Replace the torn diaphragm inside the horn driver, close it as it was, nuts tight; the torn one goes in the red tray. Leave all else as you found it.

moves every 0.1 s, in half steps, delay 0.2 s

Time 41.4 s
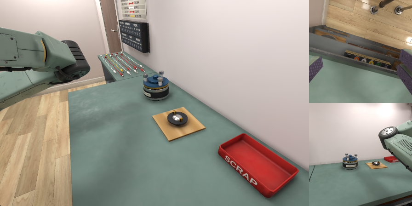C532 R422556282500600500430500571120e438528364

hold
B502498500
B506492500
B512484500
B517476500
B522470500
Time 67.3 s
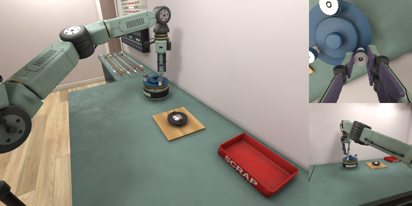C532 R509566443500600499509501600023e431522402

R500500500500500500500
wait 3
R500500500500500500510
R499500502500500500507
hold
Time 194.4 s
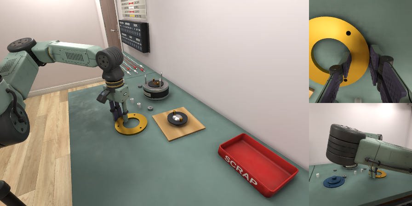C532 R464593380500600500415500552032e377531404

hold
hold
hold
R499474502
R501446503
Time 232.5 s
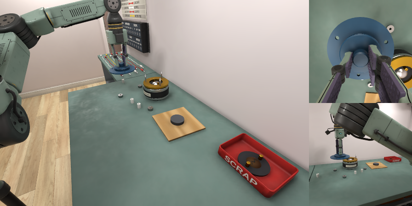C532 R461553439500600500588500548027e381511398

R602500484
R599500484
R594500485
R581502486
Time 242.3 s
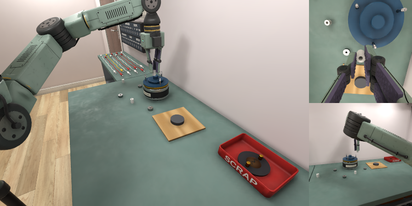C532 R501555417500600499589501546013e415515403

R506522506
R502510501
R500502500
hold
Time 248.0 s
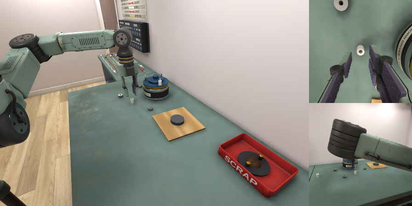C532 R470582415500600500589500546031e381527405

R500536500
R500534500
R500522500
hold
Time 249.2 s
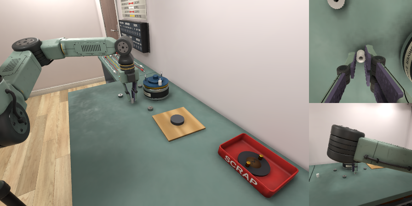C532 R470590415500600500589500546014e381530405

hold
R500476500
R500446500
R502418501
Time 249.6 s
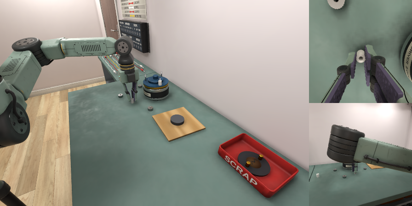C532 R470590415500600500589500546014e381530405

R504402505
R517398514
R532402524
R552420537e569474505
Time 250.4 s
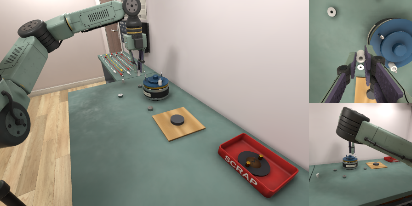C532 R483556424500600499589501546014e396516404

R588502566
R577508558
R563512546
R541522529
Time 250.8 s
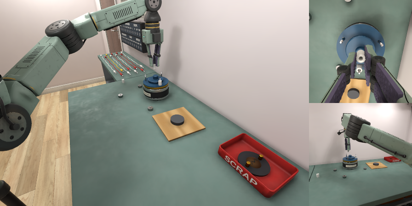C532 R501554438499600499589501546014e420517403

R521530516
R508524510
hold
hold
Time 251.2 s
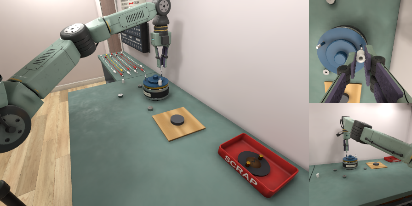C532 R509558443500600500589500546014e432520401

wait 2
R498502499
R498504499
R500508500
R500512500
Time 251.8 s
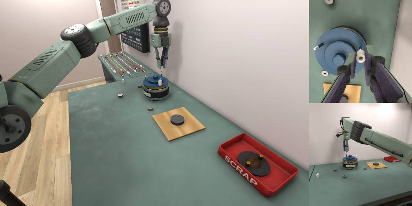C532 R509559443500600500589500546014e432521401

R500512500
R500512500
R500512500
R500512500
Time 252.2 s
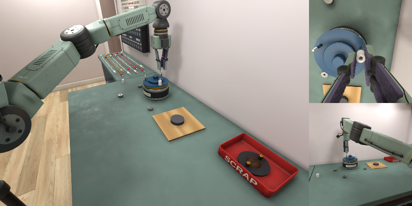C532 R509561443500600500589500546014e431522402

R500510500
R500510500
R500512500
R500512500
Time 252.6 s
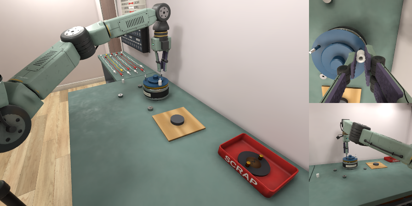C532 R509564443500600500589500546014e431523403

R500512500
R500510500
R500510500
R500512500
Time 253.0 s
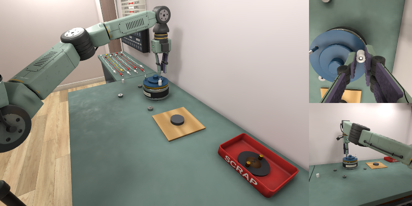C532 R509566443500600500589500546014e430524403

R500512500
R500512500
R500510500
R500508500
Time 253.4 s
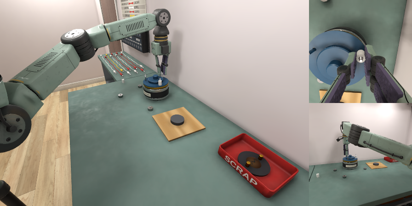C532 R509569443500600500589500546014e430525404

R500500500
hold
hold
hold
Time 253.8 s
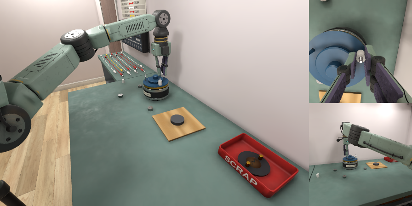C532 R509569443500600500589500546014e429525404

hold
hold
R500500500500500500512
hold
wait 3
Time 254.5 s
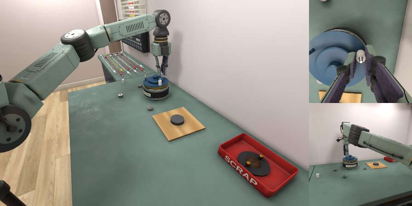C532 R509569443500600500589500546017e429525404

hold
R500490500
R500470500
R495452504500500500504
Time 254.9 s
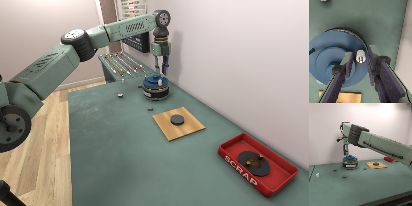C532 R509569443500600500589500546026e429525404

R483448508
R466460518
R446478531
R427494541
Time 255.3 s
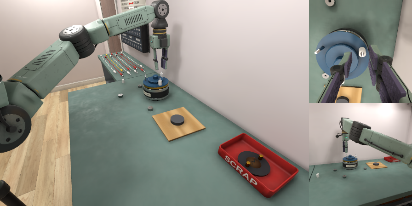C532 R507560444500600500589500546030e430521402

R414500546
R409500550
R405500552
R405502552
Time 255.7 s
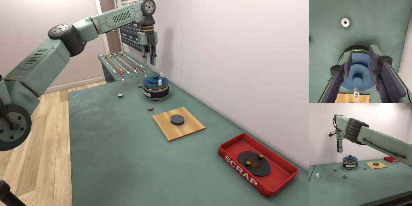C532 R493558452500600500589500546030e420520404

R405502552
R408504552
R409512550
R413528548
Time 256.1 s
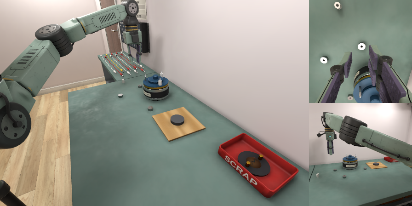C532 R470558465500600500589500546030e407520406

R417550546
R435568536
R455582525
R473582516
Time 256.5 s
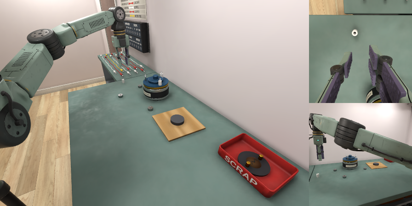C532 R454564474500600500589500546030e397524407

R488564507
R496540502
R500518500
hold
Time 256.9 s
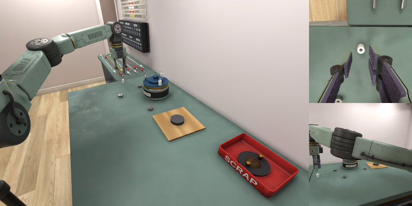C532 R447581478500600500589500546030e391531408

hold
R502516501
R502532501
R502540501
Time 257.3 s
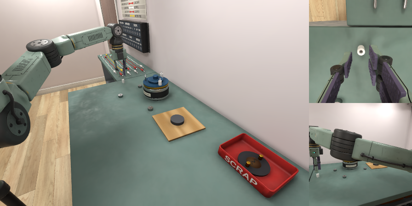C532 R448582478500600500589500546030e391532408

R500532500
R500518500
hold
hold
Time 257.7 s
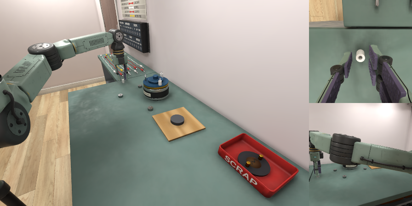C532 R448590478500600500589500546030e390536409

R500498500500500500480
hold
R500500500
hold
hold
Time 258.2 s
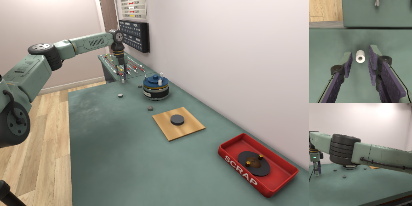C532 R448590478500600500589500546026e390536409

hold
hold
hold
R500476500
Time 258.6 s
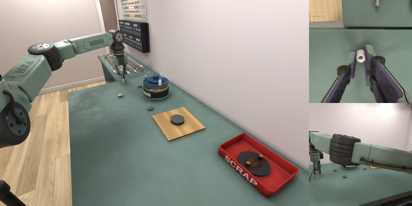C532 R448590478500600500589500546013e390536409

R500448500
R502418497
R507402493
R517396482
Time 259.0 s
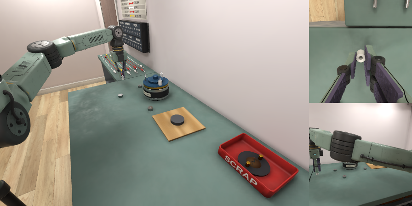C532 R448583478500600500589500546013e390534408

R528406468
R544420452
R557440439
R568460430
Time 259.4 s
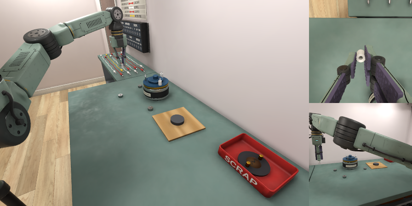C532 R452562473500600500589500546013e394523406

R571478425
R574492422498500499500
R574498422
R575500420e523498501
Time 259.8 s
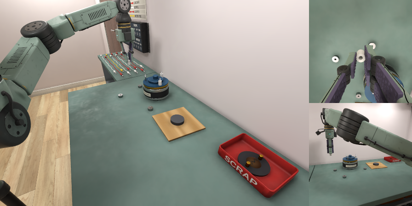C532 R465554459500600501589500546013e397517404

R574502422
R564506432
R550508447
R533520464
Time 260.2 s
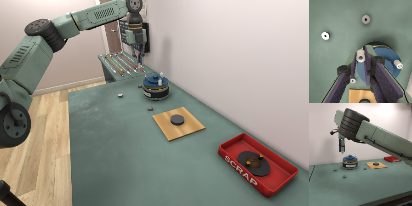C532 R480554443500600501589500546013e402516404

R517528482
R506520494
hold
R500500500
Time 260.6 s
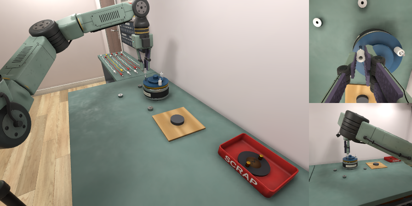C532 R488559434500600500589500546013e405517404

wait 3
R500502500
R500506500
R499510502
R499512502
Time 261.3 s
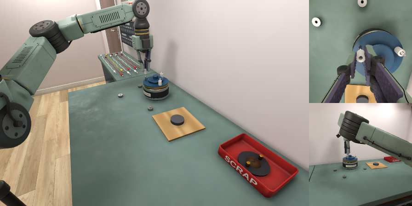C532 R488559434500600500589500546013e405517404

R500512500
R500512500
R500512500
R500512500
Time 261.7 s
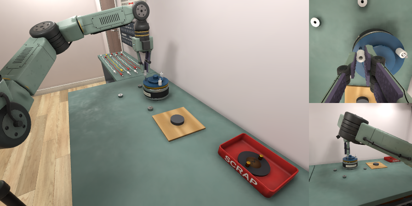C532 R488561434500600500589500546013e404518405

R500512500
R500512500
R500510500
R500510500
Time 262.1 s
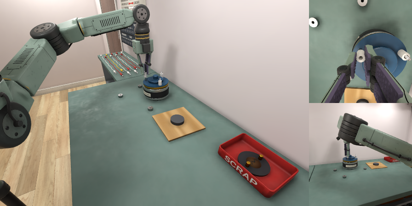C532 R488564434500600500589500546013e404519405

R500510500
R500512500
R500512500
R500510500
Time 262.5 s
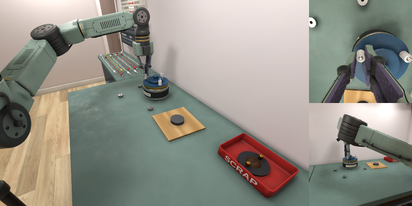C532 R488566434500600500589500546013e403520406

R499510502
R499512502
R500512500
R500508500
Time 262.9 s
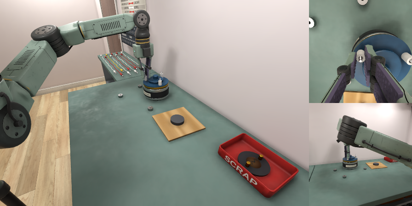C532 R488568434500600500589500546013e403521406

R500500500
hold
hold
hold
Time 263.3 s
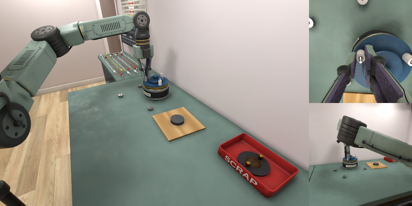C532 R488569434500600500589500546013e403521406

hold
hold
R499500502500500500513
hold
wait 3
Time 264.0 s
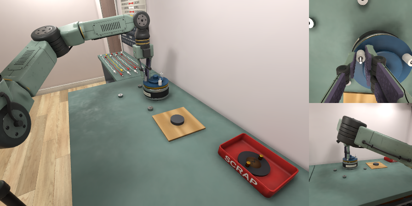C532 R488569434500600500589500546015e403521406

hold
R501490498
R501470498
R498454503500498500510
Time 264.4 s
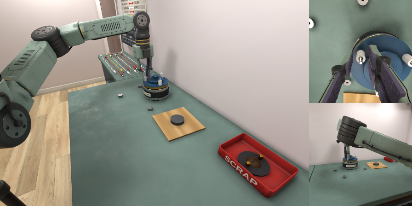C532 R488569434500600500589500546026e403521406

R495450511500496500500
R489462524500492500500
R481478540500486500500
R471500558500478500500
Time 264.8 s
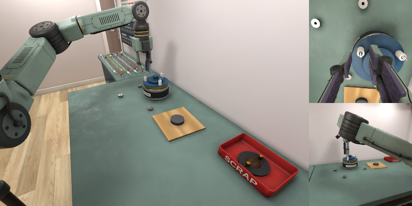C532 R487561435500600500588500547030e404518405

R463520574500470500500
R466542573500468500500
R470562564502466501500
R478576548502470501500
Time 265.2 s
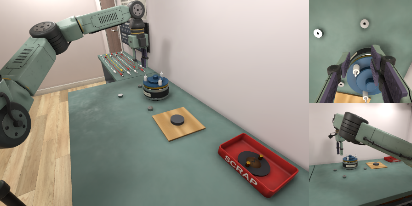C532 R481561449500600499578500563037e404518405

R483584532500476500500
R492576516501486498500
R497556505
R499530502
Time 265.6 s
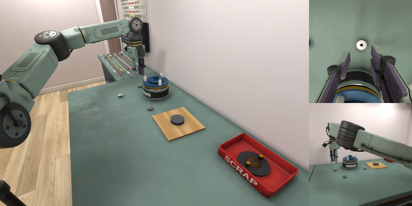C532 R476577458500600499564501577037e403525407

R500512500
R500504500
hold
hold
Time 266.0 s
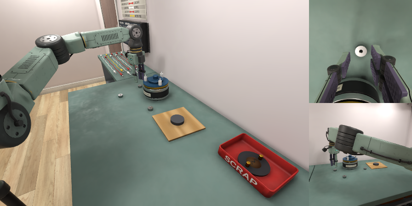C532 R476583458500600500563500577037e401529408

R502512501
R504526501
R503536499
R501534498
R500532500
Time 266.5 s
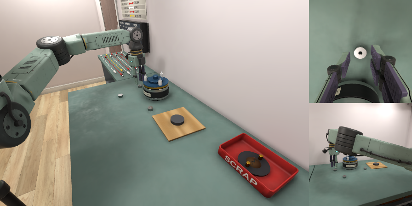C532 R477586458500600500563500577037e401530409

R499526502
R500516500
hold
hold
